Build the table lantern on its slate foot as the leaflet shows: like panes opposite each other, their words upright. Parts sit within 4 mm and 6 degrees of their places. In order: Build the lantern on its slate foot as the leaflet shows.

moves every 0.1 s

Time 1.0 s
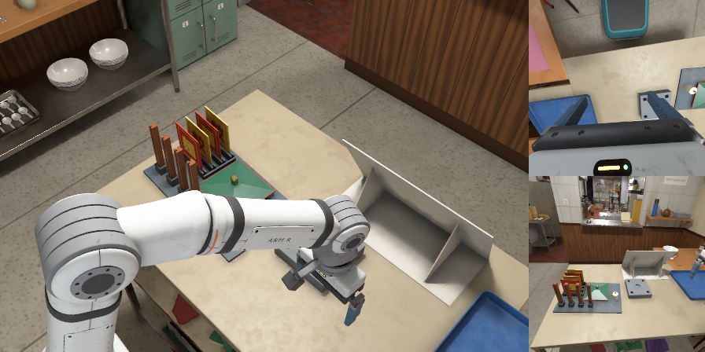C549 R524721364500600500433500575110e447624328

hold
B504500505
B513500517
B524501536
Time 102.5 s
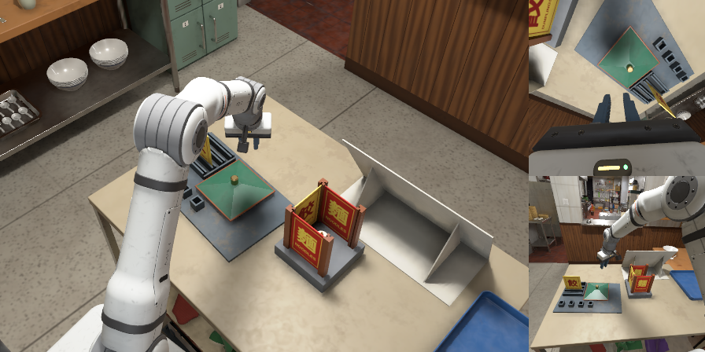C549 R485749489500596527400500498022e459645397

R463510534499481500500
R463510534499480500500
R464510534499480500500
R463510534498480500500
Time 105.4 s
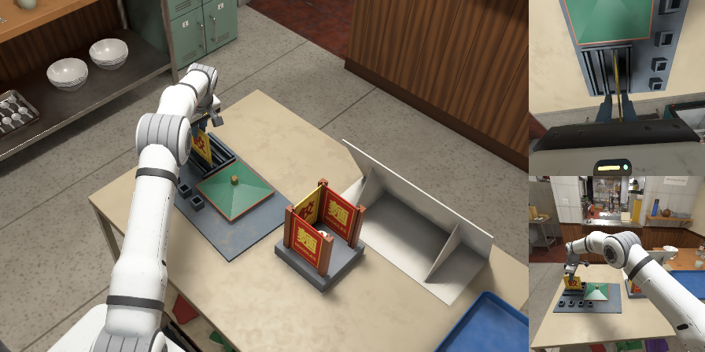C549 R448773523486598515425500434017e448682427

hold
hold
hold
hold
R500494500
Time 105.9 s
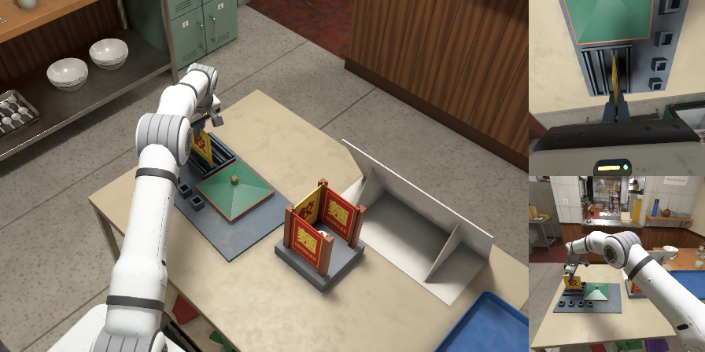C549 R448773523486598515425500434002e448682427

R500486500
R500476500
R500471499
R500474499
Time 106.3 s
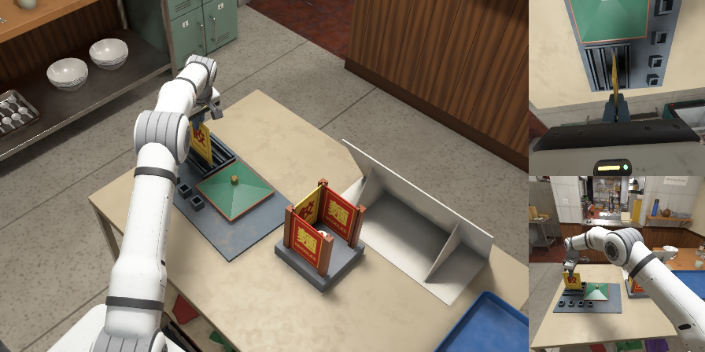C549 R448765523486598515425500434002e447678425

R500481500
R500491500
hold
hold
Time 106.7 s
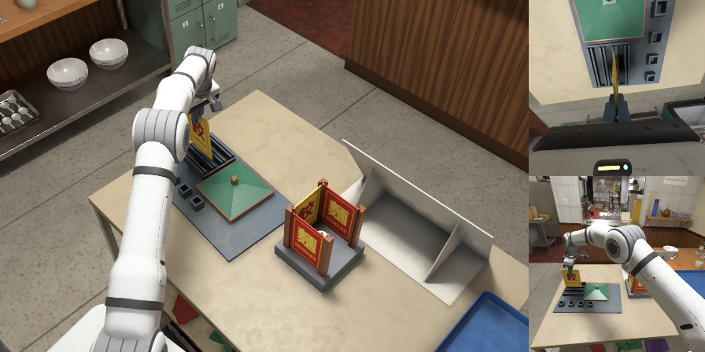C549 R448760523486598515425500434002e447677424

R505496494500503500500
R512491487500506500500
R524483477500511500500
R532478468500514500500
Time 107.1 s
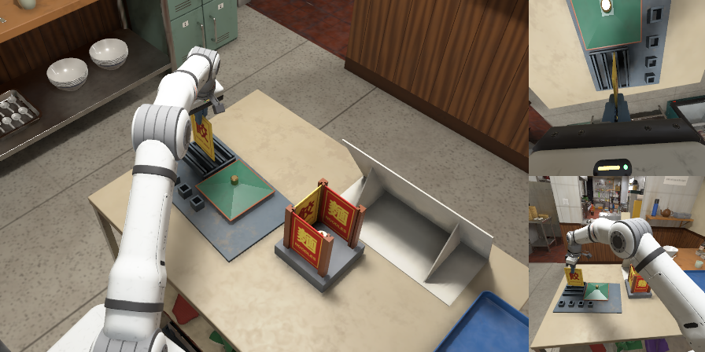C549 R453757518488598516420500440002e449670420

R538475464500517500500
R539474462499518499500
R540473462499518499500
R540473462499518500500
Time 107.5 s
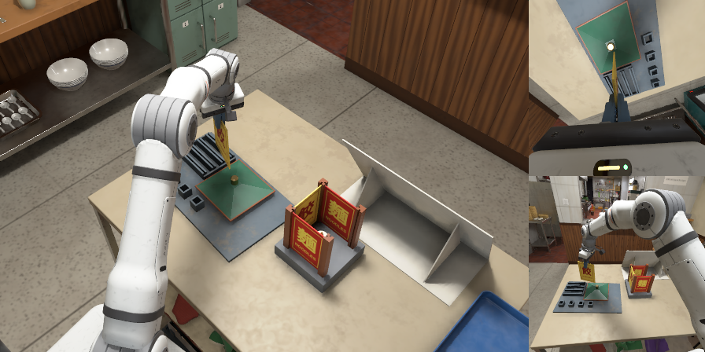C549 R468746503492598519408500461002e454654407

R541473462499518500500
R541474463499518500500
R540474464499518500500
R540473464499518500500
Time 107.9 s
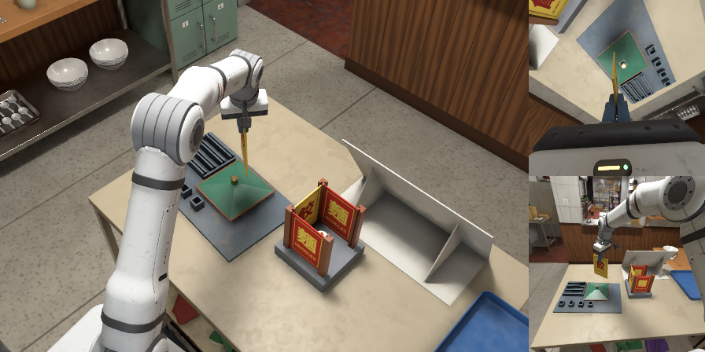C549 R485736488497598520401500486002e459643395

R541473463500518500500
R541473463500518499500
R541475463499518500500
R541476463499518500500
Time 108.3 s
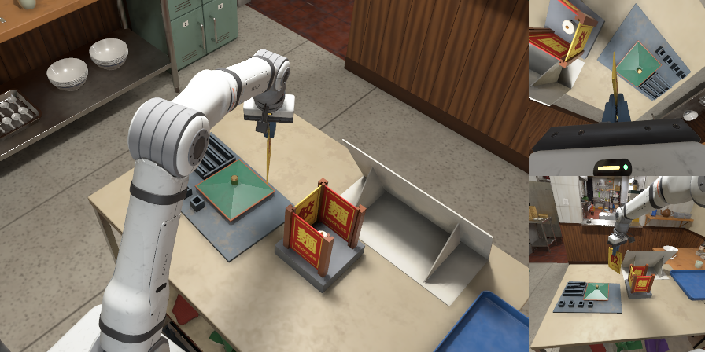C549 R501725474502598520401500511002e462636383

R542480461499518500500
R543483460500519499500
R543487459500519500500
R543491459500519500500
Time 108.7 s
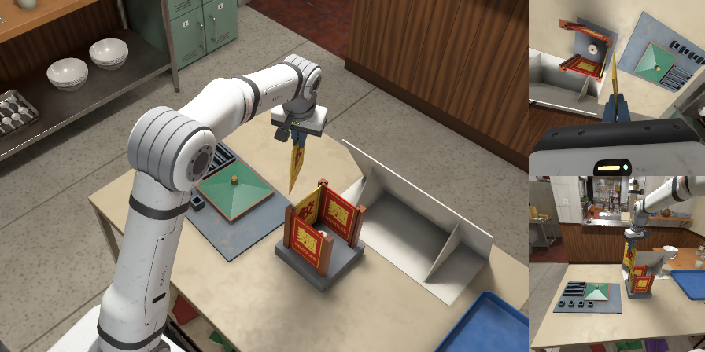C549 R516719460507598519406500533002e464632373

R544495458500519500500
R543499457500519499500
R541504457500519499500
R538507460500517499500
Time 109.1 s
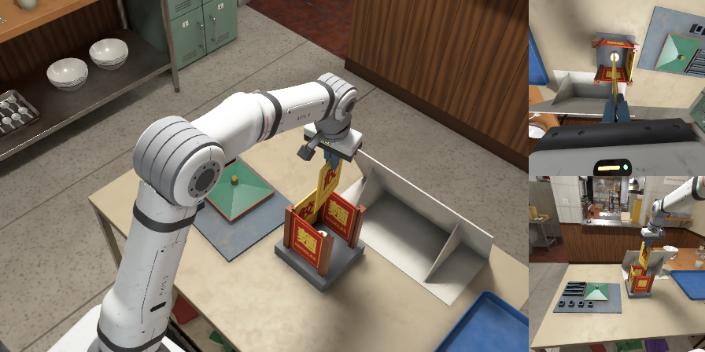C549 R536717440512598517420500560002e468631366

R530508468500513500500
R520506479499509500500
R509503490
R503501497
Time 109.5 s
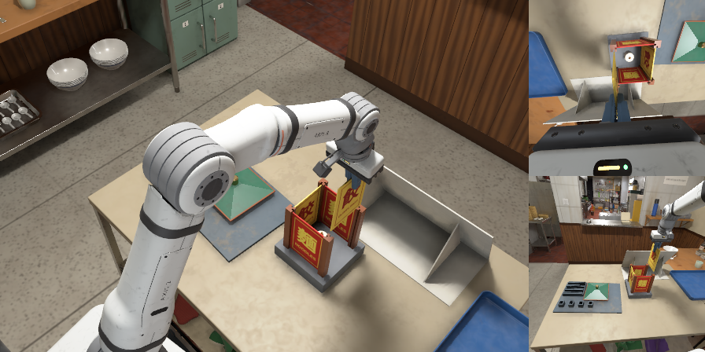C549 R545720431514598514429500570002e471631364

R500500499500500499500
R500500500
hold
R500502500
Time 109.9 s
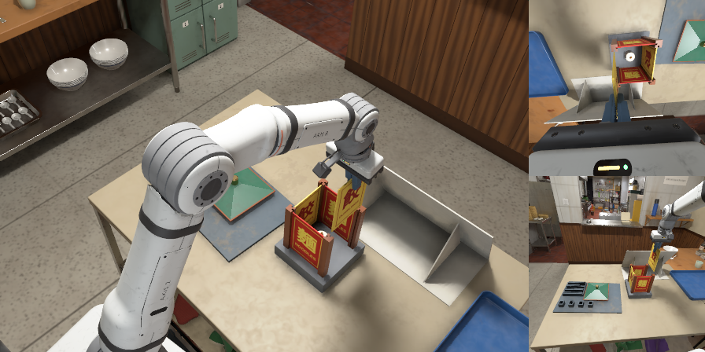C549 R545720431515598514429500570002e471631364

R500507500
R500510500
R499510500
R500508500
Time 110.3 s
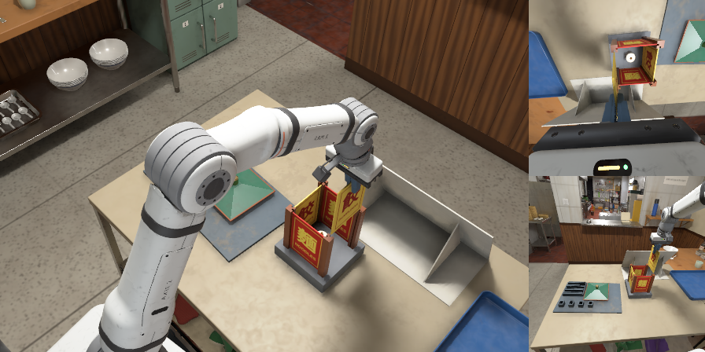C549 R545723431515598514429500570002e471631364

R500507500
R500506500
R500505500
R500504500
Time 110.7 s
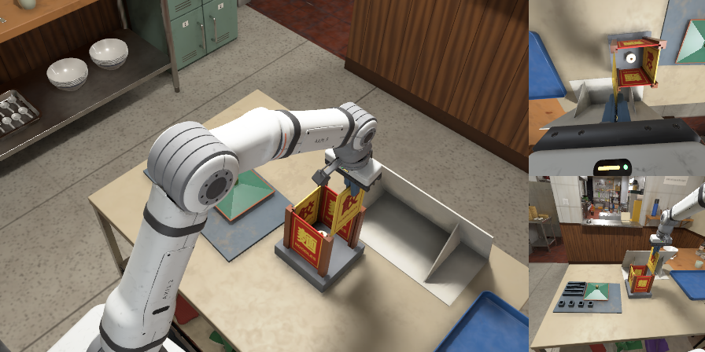C549 R545726431515598514429500570002e472632365

hold
hold
hold
R499507500
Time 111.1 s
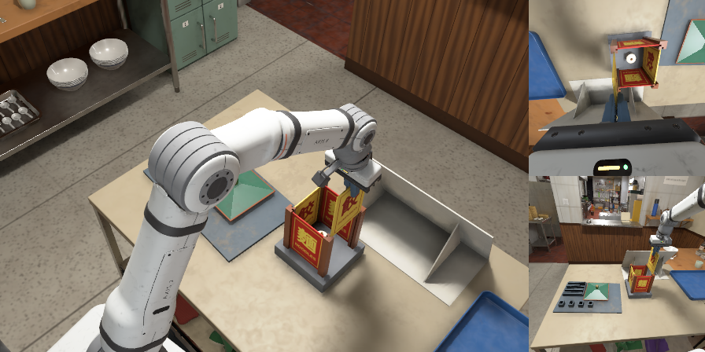C549 R545727431515598514429500570002e472632365

R500517500
R500530500
R501538500
R500544499
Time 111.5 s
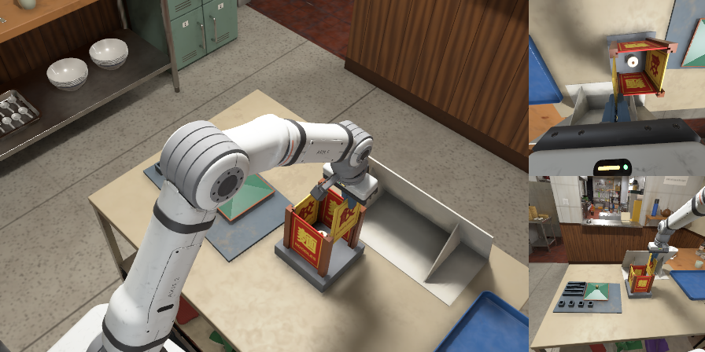C549 R545739431515598514429500570002e475634368

R500544500
R499544500
R499543500
R500537500
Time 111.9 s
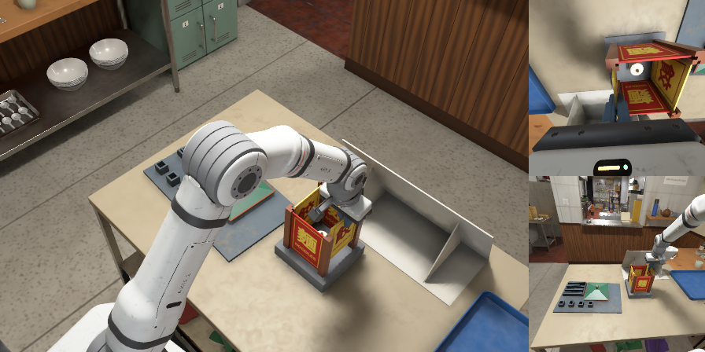C549 R545757431515598514429501570002e481640374

R500530500
R500520500
R500513500
R500505500
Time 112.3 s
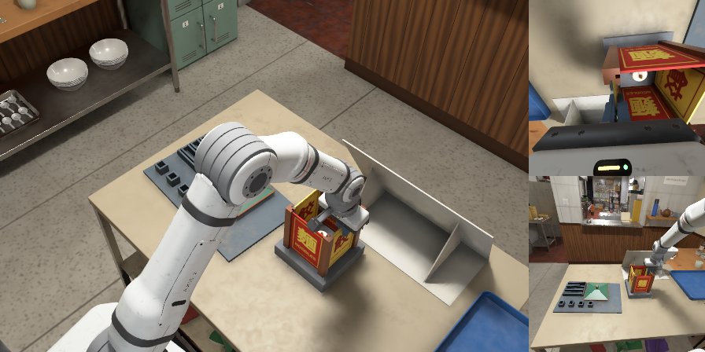C549 R545765431515598514429501570002e485643377

hold
hold
R500500500500500500520
hold
hold
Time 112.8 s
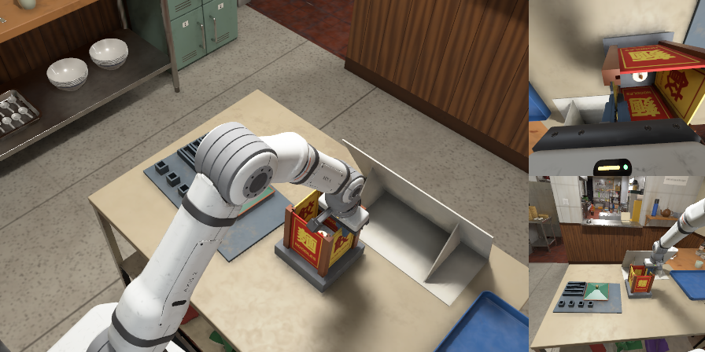C549 R545765431515598514429501570006e485643377

hold
hold
hold
hold
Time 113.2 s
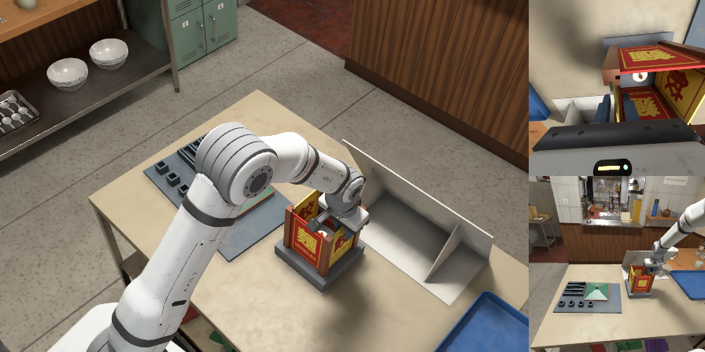C549 R545765431515598514429500570022e485643377

hold
R500492499
R500484499
R500476500
R499473501500500501524
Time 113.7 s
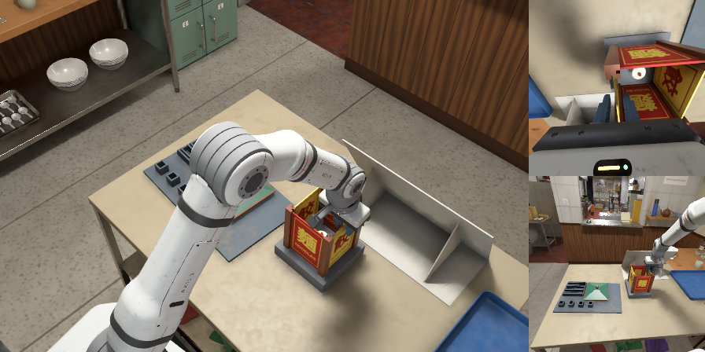C549 R545760431515598514429500570022e483641375

R494472506
R487474513500501500500
R475480525
R466486534500501500500
